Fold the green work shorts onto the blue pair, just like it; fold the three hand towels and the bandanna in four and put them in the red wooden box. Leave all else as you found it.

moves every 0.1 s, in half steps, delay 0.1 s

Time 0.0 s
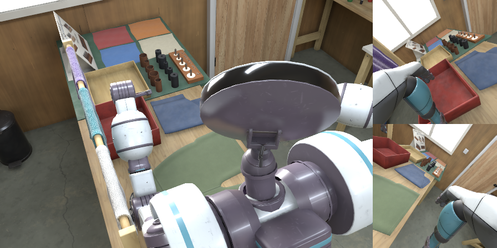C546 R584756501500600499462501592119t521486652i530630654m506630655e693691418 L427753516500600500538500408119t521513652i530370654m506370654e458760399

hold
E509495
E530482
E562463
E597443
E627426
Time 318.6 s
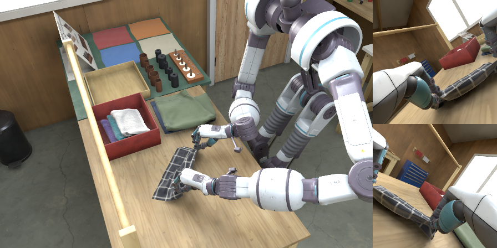C546 R504791499452587512416450522000t520545654i527559654m506560654e567789597 L485790442455587519581549467000t521454654i536442653m506442653e629714392

R532526490503500504500e543506495 L531526489502500505500e552554529
R533530488502500505500e561508491 L533528488502500505500e557558534
R533528488502500505500e555506490 L533528488502500505500e556556535
R531524489502500505500 L531524489502500505500e550548535
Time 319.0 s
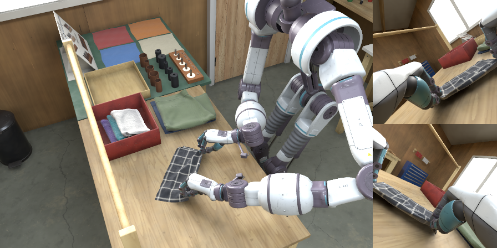C546 R510796497449585513418448522000t520545654i527559654m506560654e575790596 L491795441452585520579552468000t521454654i536442653m506442653e640725397

R524518492 L522518491e537536528
R516514495501500503500 L516516495501500503500e526526520
R508506497 L508508497e514514512
Le504504505
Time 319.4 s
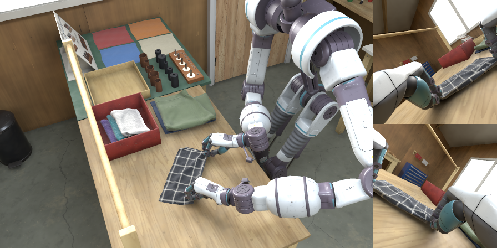C546 R515800496447584514419445522000t520545654i527559654m506560654e580790595 L496799439450584521578554468000t521454654i536442653m506442653e648733403

hold
hold
hold
hold
hold
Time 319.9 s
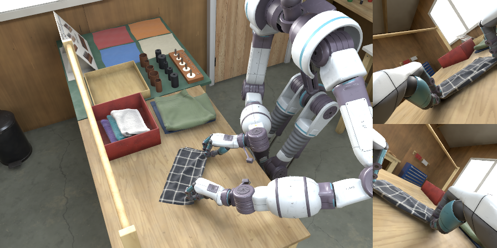C546 R515800496447584514419445521000t520545654i527559654m506560654e580790595 L496799439450584521578554468000t521454654i536442653m506442653e648733404

Rm501494496 L501498498
R503500499t503517493i502493497m500502498 L501496498t503482493i494505498m500497500
Rt502497498i502513501m500511499 L504496497t501503498i495487501m500484501
R503500499t501482500i502524501m500525501 Lt501518500i496472502m500470504
R503498499t501478501i501526500m500521501 L503500499t503522501i499474501m500477502
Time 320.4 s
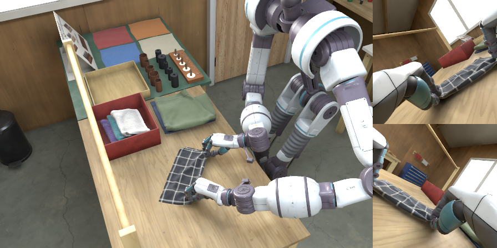C546 R515800495447584514419445521000t521546652i529566654m506568653e580790595 L496798438450584521578554468000t520454652i531435655m506432653e649732404

Rt500484501i501519500m500515501 L503498499t501516501i498484500m500486500
R504498497t500494500i500508500m500507501 Lt500505500i499492499m500495499
R504498500t500499500i500502500 L503498499i499497499
R504498500m500502500 L504500500
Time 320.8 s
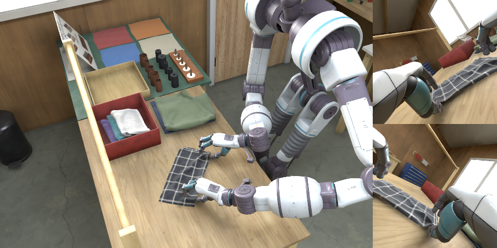C546 R516799495447584514419445522042t521526653i530589655m506588655e581790594 L497798438450584521578554468042t521474654i530412655m506411655e649732404

R503500499
hold
hold
L500500500
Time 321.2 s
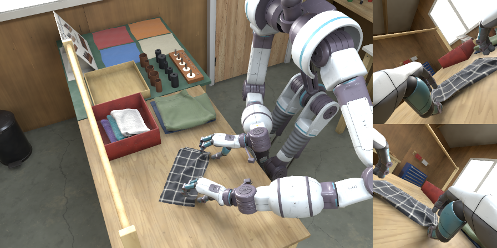C546 R516799495447584514419445521043t521526653i530589655m506589654e581790594 L497798438450584521578554468042t521473654i529411654m506411655e650732404

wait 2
R508496497501502498500 L508496497498500499500
R518492496499502497500 L514492494
R524484492498500495500e532502485 L522484491497498496500
R525478490499500493500e537502485 L527480491496498494500
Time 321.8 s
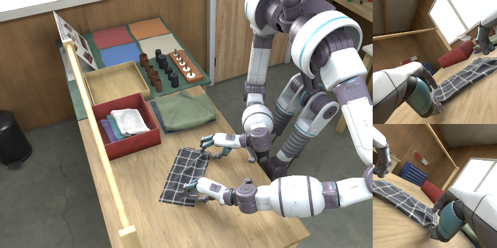C546 R518798495448585514418447522043t521526653i530589655m506589654e584790593 L499797438450584520578554468042t521473654i529411654m506411655e652728402

R517476493498498495500e531500487 L518476496496498494500
R505484498498496495500e521498498 L509484500499498493500
R496490503498494495500e515500506 L502490505499496493500
R493486501496494494500 L499488506499496493500
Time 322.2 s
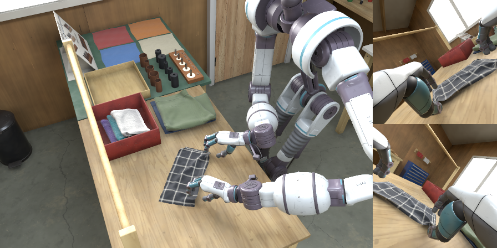C546 R521794493452587512416451521043t521526653i530589655m506589654e589790591 L503793437454587518581549469042t521473654i529411654m506411655e649716395

R496488500498492495500 L503488504499496493500
R497490501498494495500 L502488505
R497492501499496497500 L498490508499500497500
R496494500499498497500 L498494513
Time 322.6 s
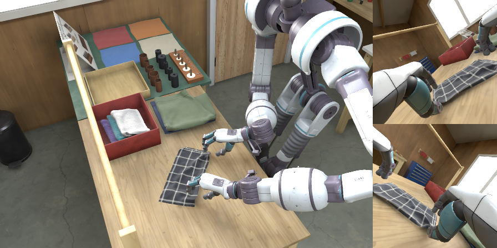C546 R521792493455589509413454518043t521526653i530589655m506589654e589790592 L503791438456589516584546471042t521473654i529411654m506411655e643704390

R493494501499498497500 L497492501499500497500e472456484
R495494502499498497500 L505496496500498496500
R496494500499496497500 L505492489499496497500
R496494500 L505492494499496497500
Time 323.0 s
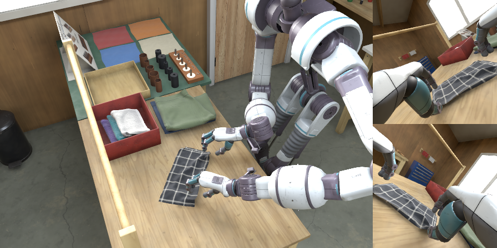C546 R520791493456590508412456517043t521526653i530589655m506589654e588791592 L503790439458589516584545471042t521473654i529411654m506411655e640699388

R496494500499498497500 L502494501499498497500
R497494501499498497500 L498494504499498497500
R496494500499496497500 L500496500500498496500
R495494502499496497500 L503496499498498495500
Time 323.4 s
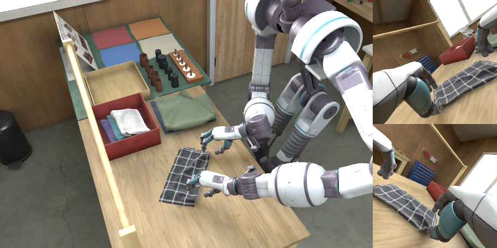C546 R519790493458590507411457515043t521526653i530589655m506589654e588791592 L503789438459590514586544473042t521473654i529411654m506411655e637693386

R492492503497496496500 L503494499498498495500
R486488502498496495500 L499488502498496495500
R480484503498494495500 L498484504498496495500
R479484502498494495500 L498484504498496495500
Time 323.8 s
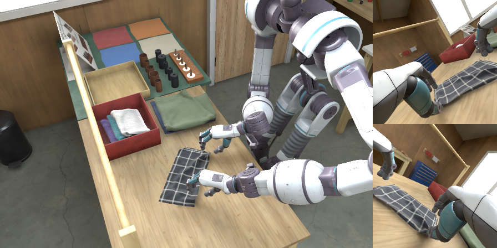C546 R517788494460592504409460513043t521526653i530589655m506589654e586791593 L504787438462592513588540475042t521473654i529411654m506411655e633686385

R483488502498494495500 L500490500498496495500
R490492502 L502494501
hold
hold
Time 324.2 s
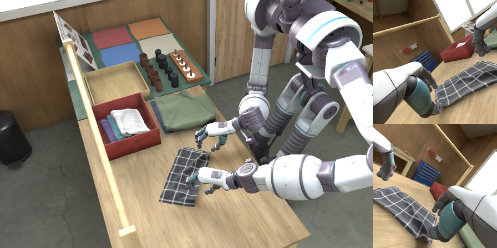C546 R514786494463593502408463510043t521526653i530589655m506589654e585791593 L504785438464593511590538476042t521473654i529411654m506411655e632682384

hold
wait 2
L499500502
L498498504
L499496506502502501500
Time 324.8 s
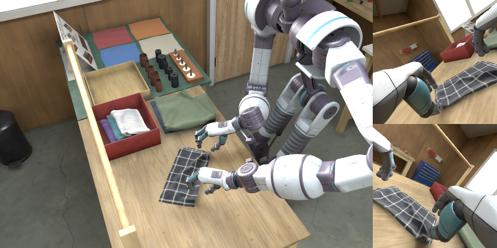C546 R514786494463593502408463510043t521526653i530589655m506589654e585791593 L504785438464593511590538476042t521473654i529411654m506411655e632682384

L497494510504502502500
L498496513504504502500
L499494515505504503500e497504501
L500492518505506503500
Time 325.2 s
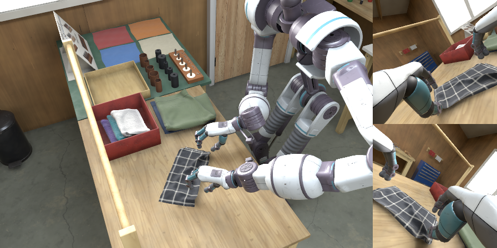C546 R514786494463593502408463510043t521526653i530589655m506589654e585791593 L503784441463592514589539475042t521473654i529411654m506411655e632683384

L499490520505506503500
L500492522505506503500e504512502
L502492523505508503500e504510502
L503492524505508503500e504510502
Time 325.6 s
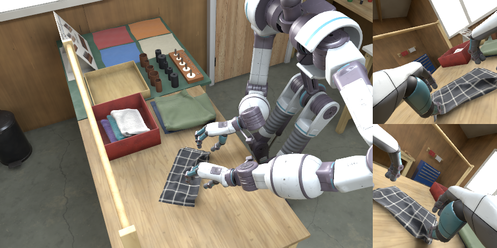C546 R514786494463593502408463510043t521526653i530589655m506589654e585790593 L503782445462591519587542473042t521473654i529411654m506411655e632685385

L504494522506508501500e506510501
L506496523507508499500e506512501
L505494521504508500500
L508498520503508499500
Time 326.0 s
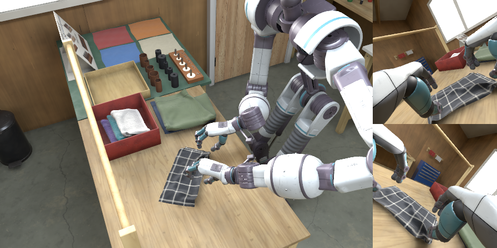C546 R514786494463593502408463510043t521526653i530589655m506589654e585791593 L504781449463590524585543470042t521473654i529411654m506411655e633686385

L511500519504506497500
L510502516502506496500
L510504512500504496500e504510500
L509506509500504496500e508512502
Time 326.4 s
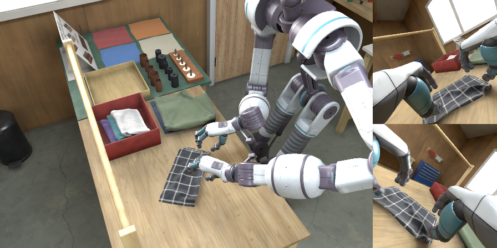C546 R514786494463593502408463510043t521526653i530589655m506589654e585790593 L506781453466590527584542466042t521473654i529411654m506411655e635689385

L509508505498502495500e510514503
L509508500496500494500e510514503
L504504493496498495500e510510503
L505508491496496495500e510510503
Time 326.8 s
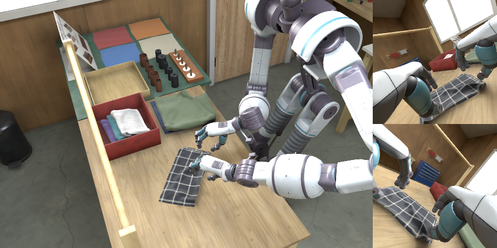C546 R514786494463593502408463510043t521526653i530589655m506589654e585790593 L508782453469592526585538465042t521473654i529411654m506411655e637692386

L502508487495494497500e510510503
L499504484494492499500e512510504
L498506483494492499500e510510503
L497504480494492499500e510508503
